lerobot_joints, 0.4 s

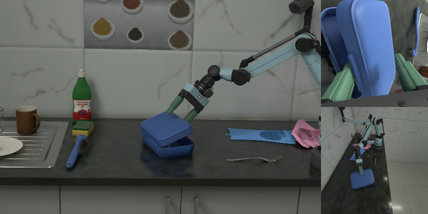R joints 27 36 124 35 62 34, 541 -160 976, 64 23 -73, 69 25 68, 70. Camera 727 1696 1565, -6 -96 -28, -100 6 3
{"j1.pos": 27.5, "j2.pos": 36.0, "j3.pos": 124.1, "j4.pos": 34.6, "j5.pos": 62.4, "j6.pos": 34.0, "grip.pos": 75}

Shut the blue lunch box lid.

{"j1.pos": 29.3, "j2.pos": 39.2, "j3.pos": 132.1, "j4.pos": 36.3, "j5.pos": 63.0, "j6.pos": 31.9, "grip.pos": 75}
